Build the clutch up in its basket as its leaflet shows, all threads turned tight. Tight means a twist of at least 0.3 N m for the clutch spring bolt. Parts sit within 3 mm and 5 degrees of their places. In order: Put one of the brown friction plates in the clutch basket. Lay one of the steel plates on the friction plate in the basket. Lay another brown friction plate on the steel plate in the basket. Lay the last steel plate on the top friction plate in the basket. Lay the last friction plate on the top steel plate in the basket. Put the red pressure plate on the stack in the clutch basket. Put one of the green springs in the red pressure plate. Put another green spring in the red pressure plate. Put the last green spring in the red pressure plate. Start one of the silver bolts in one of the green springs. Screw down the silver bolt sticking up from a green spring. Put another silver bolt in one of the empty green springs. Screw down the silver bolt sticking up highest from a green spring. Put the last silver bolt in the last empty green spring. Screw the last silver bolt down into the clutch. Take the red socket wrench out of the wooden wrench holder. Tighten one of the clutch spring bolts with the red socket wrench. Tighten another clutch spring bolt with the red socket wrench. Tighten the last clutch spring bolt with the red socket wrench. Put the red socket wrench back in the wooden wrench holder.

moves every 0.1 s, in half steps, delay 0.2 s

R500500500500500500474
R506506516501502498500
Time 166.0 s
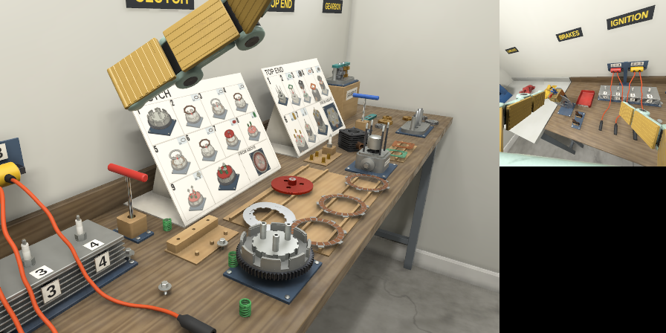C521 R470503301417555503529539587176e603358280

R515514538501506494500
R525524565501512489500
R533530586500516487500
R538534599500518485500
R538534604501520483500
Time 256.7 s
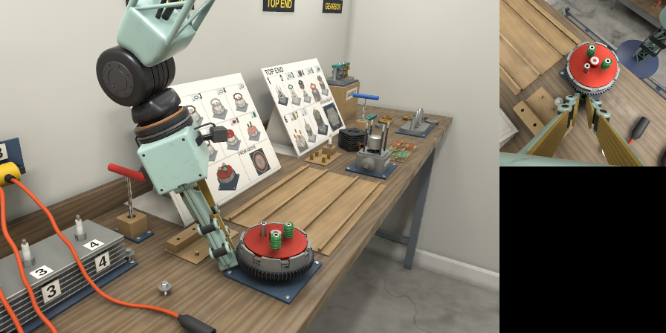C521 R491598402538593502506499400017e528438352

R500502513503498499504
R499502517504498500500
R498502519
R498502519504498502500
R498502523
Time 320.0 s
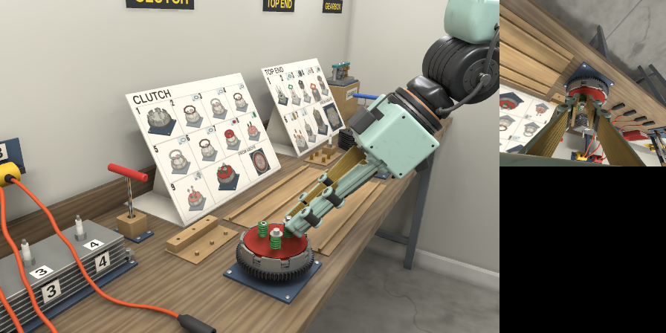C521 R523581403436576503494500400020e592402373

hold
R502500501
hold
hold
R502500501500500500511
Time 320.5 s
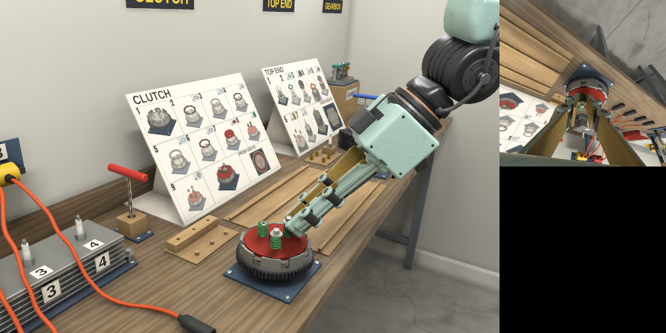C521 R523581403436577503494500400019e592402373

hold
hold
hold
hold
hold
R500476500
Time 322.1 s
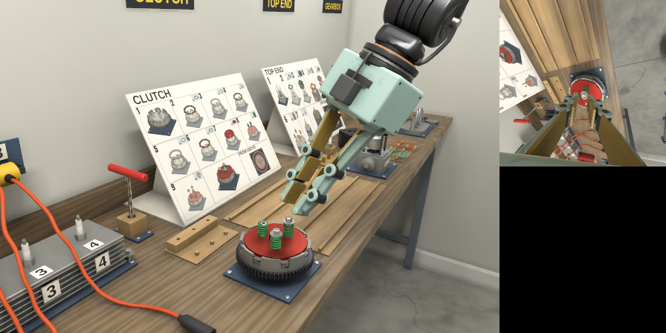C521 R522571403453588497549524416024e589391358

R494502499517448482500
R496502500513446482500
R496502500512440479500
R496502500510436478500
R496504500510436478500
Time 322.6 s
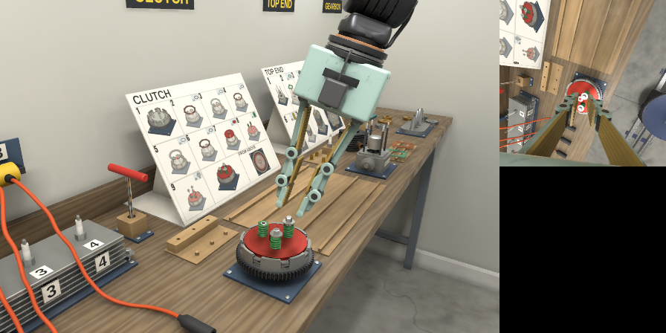C521 R520572403472596498590526466024e582391353

R497502501509440480500
R496502498510446483500
R496502500509456485500
R496502498508466488500
R497502501504474491500
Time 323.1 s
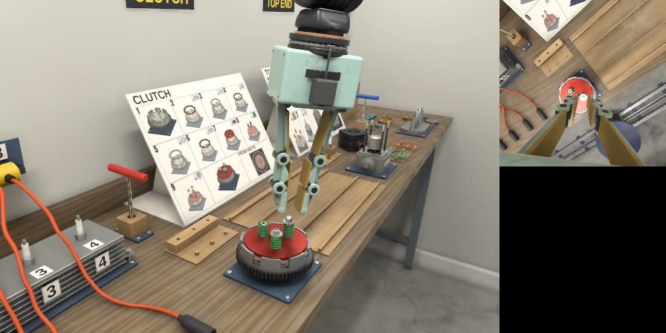C521 R519572404492600497597509523024e574394351

R500502500503484495500
R498504499502490496500
hold
R500502500
R502502501
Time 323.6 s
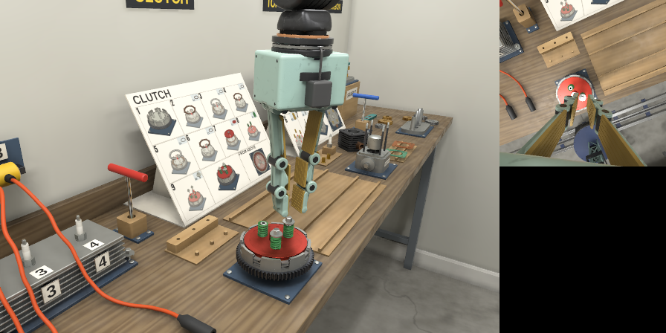C521 R519572404499600499590501544024e569396350

hold
hold
hold
R500502500500510500495
R500506500500520500500
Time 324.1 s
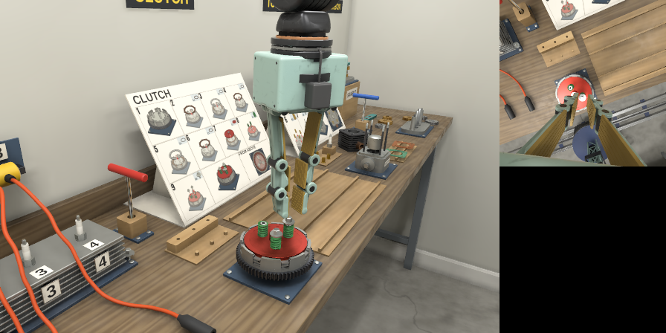C521 R519573403500600500589500545024e569396350

R500508500500524500500
R500508500500524500500
R500510500500518500500
R498512499500512500500
R498512499500506500500
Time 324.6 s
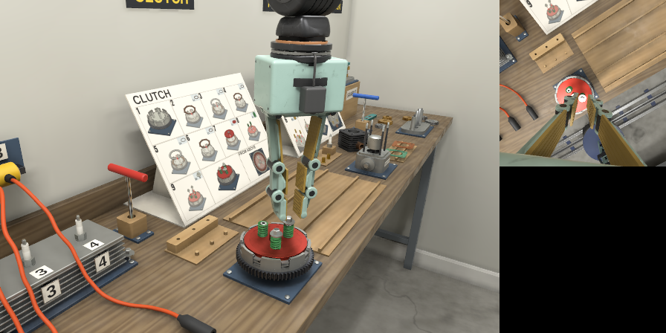C521 R519574403500600500596500529024e569397350

R500510500
hold
hold
R500500500
R500500500500500500481
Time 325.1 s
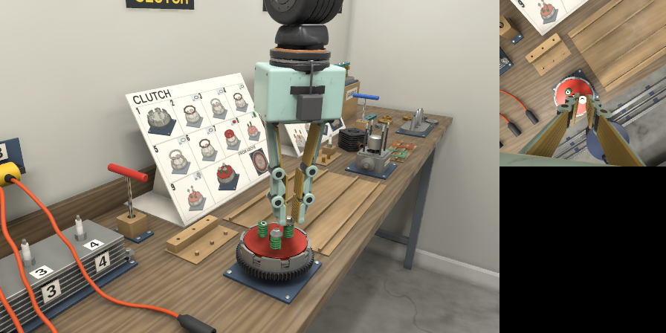C521 R518577403500600500597500524019e567399352

hold
R500500500
hold
hold
hold
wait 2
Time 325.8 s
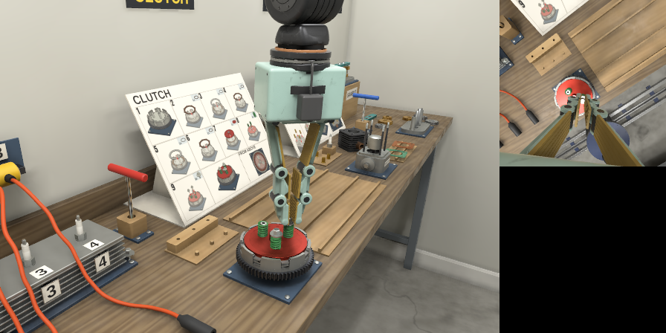C521 R518577403500600499597501524009e567398352

R500500500500526500500
R500500500500554500500
R500500500501570498500
R500500500501578498500
R500500500500582500500
R500500500499582502500
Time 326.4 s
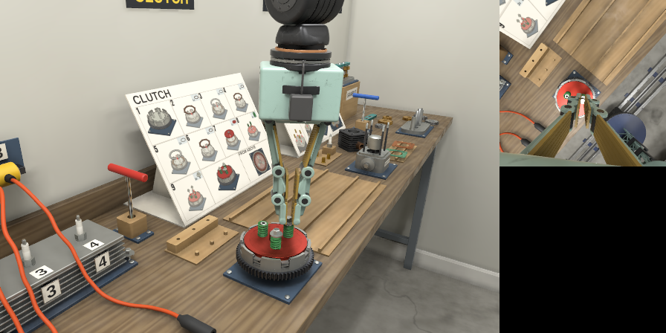C521 R518577403500600500600500490008e567398351

R500500500500582500500
R500500500500582500500
R500500500500582500500
R500500500500582500500
R500500500500582500500
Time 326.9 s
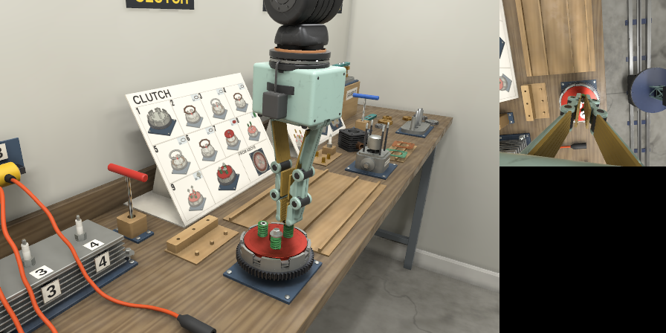C521 R518577403500600500570500428008e567398351

R499500502499582502500
R499500502499582502500
R499500502500582500500
R499500502500582500500
R499500502500582500500
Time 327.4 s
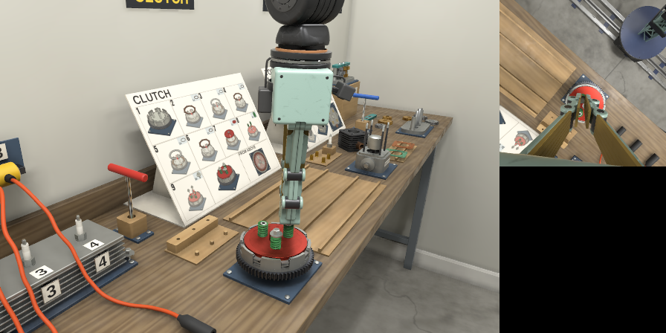C521 R519577403500600500491500400008e567398351

R499500502500582500500
R499500502500582500500
R499500502500582500500
R499500502500582500500
R501500503500582500500
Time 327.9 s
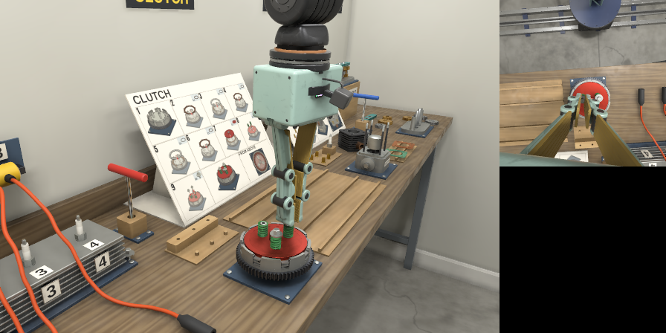C521 R518577403500600500424500436008e567398351

R501500503499582502500
R501500503500582500500
R501500503500582500500
R501500503500582500500
R501500503500582500500
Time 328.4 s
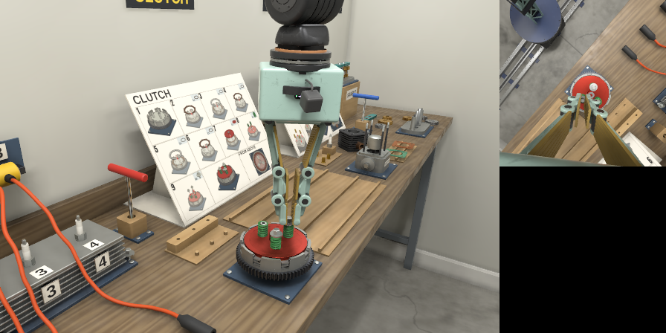C521 R518577403500600500400500508008e567399351

R501500503500582500500
R501500503500582500500
R501500503500582500500
R501500503500582500500
R501500503500580500500
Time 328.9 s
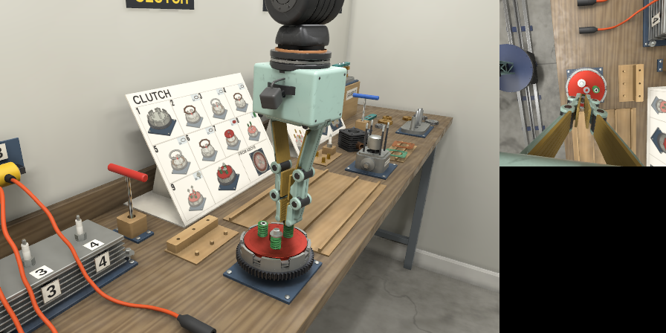C521 R518577403499600500429500571008e567398352

R502500501500582500500
R502500501500582500500
R502500501498582499500
R502500501498576499500
R502500501501566498500
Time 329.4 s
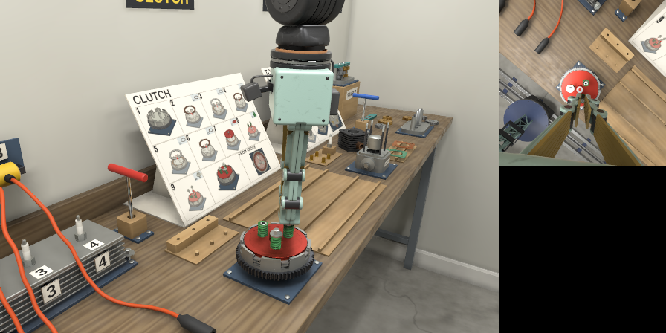C521 R518577403499600500508500600008e567398351

R502500501501546498500
R502500501500520500500
hold
hold
R500500500500500500500
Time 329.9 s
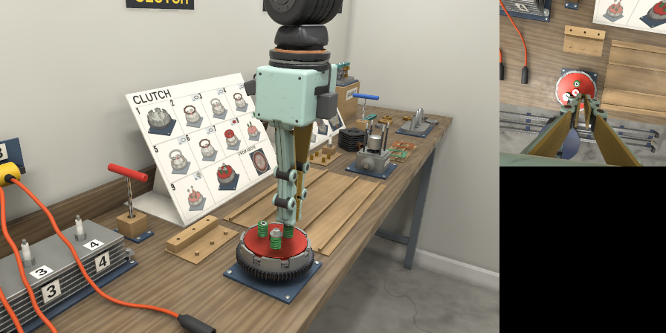C521 R518577403500600500555500584008e567399351

hold
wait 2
R500500500500500500510
R500500500500500500507
hold
hold
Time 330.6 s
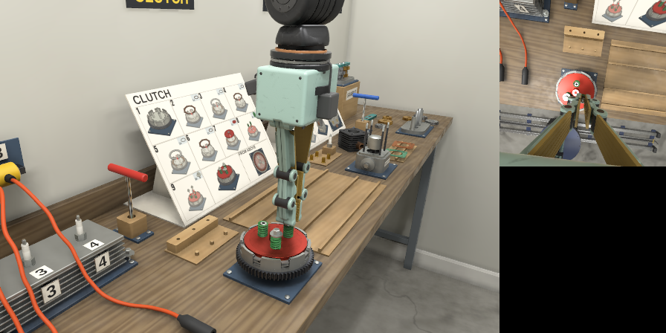C521 R518577403499600500555501583010e567398351

R500500500500496500500
R500500500501474498500
R502500501501450498500
R500500500500432500500
R500500500500424500500
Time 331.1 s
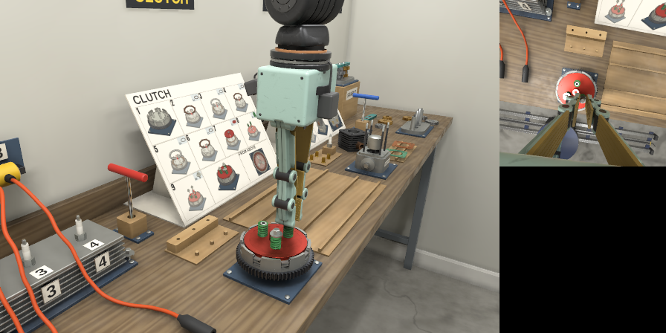C521 R518577403500600500548500588016e567399351

R500500500500420500500
R500500500500418500500
R500500500500418500500
R500500500500420500500
R500500500500420500500
